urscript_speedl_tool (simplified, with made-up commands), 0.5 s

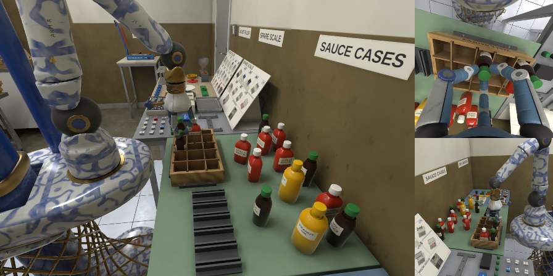R -98 336 584, 0 100 1, 18 -1 98, 23, tips 0 -19 147, 18 10 146, -16 10 147. Base. Camera 465, 0 53 85, 100 0 0

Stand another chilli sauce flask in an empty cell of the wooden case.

speedl(in_tool([-0.084, 0.013, -0.078, 0.00, 0.00, -0.27]), a=5)
rq_move(187)
set_thumb([0.000, -0.011, 0.000])
set_index([0.010, 0.007, 0.000])
set_middle([-0.013, 0.008, 0.000])
set_base([0.000, 0.000, 0.000])
